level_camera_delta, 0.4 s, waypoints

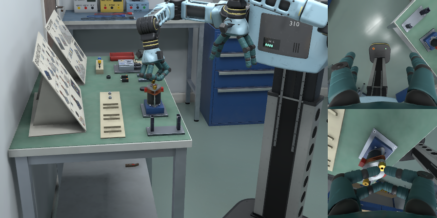R -16 547 1517, 18 97 -18, 72 0 70, 5, tips 18 -11 107, 19 10 107, -19 6 108, -19 -6 108. L 229 384 1310, 0 100 0, -80 0 60, 112, tips 19 66 131, 19 -66 131, -19 -66 131, -19 66 131. Base. Camera 657, 1 40 92, 100 -2 0

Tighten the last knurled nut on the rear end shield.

R498504497499514499495t500501500i500498500m500498498r500502498 L499500500 B500500500
